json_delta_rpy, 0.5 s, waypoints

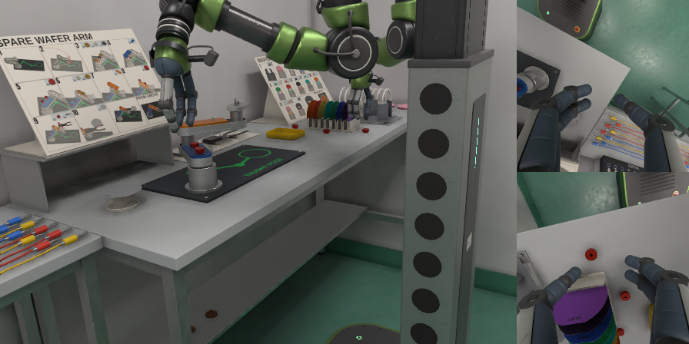R 287 -462 72, 0 1 -100, 12 99 1, 62, tips 0 -40 145, 12 39 146, -12 39 146. L 262 460 230, 1 -1 -100, -37 93 -1, 31, tips 0 25 145, 12 -24 146, -12 -24 146. Base. Camera -381 1113 403, 55 -78 -30, -82 -56 -6

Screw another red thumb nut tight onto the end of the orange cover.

{"right": {"position": {"x": -7.1, "y": -27.1, "z": -13.3}, "rotation": {"roll": -0.9, "pitch": -0.2, "yaw": 1.7}, "grip": 0.50, "thumb": {"thumb_x": 0.0, "thumb_y": 0.2, "thumb_z": 0.0}, "index": {"index_x": 0.0, "index_y": -0.5, "index_z": 0.0}, "middle": {"middle_x": 0.0, "middle_y": -0.5, "middle_z": 0.0}}, "left": {"position": {"x": 0.1, "y": -0.1, "z": 0.0}, "thumb": {"thumb_x": 0.0, "thumb_y": 0.2, "thumb_z": 0.1}, "index": {"index_x": 0.0, "index_y": -0.4, "index_z": -0.1}, "middle": {"middle_x": 0.0, "middle_y": -0.6, "middle_z": 0.0}}, "base": {"forward": 0.0, "left": -0.1, "turn_left": 0.0}}
